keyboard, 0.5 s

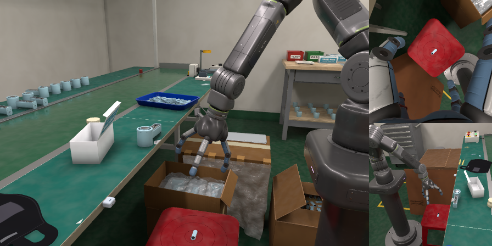R 51 376 775, -27 96 9, 92 28 -28, 133, tips 0 -75 147, 115 0 129, 0 74 147, -115 0 129. Camera 1111, 0 32 95, 100 0 0

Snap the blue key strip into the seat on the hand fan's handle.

> a5 f54 s6 i2 j8 x30 thumb 0 10 0 middle 0 -18 0
